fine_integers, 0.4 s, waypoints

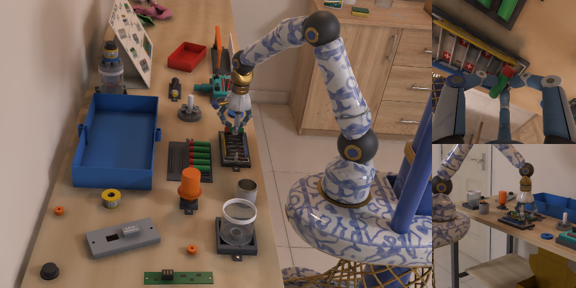R 374 -289 45, 1 0 -100, 0 -100 0, 21, tips 0 -20 133, 15 10 131, -15 10 131. Base. Camera 574 1213 994, -8 -83 -56, -100 3 9
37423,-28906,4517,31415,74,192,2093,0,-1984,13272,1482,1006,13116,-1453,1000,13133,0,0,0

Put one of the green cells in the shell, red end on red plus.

37503,-28806,3844,31396,73,-3,593,0,-1570,13038,1415,721,13021,-1281,726,12937,0,10,0
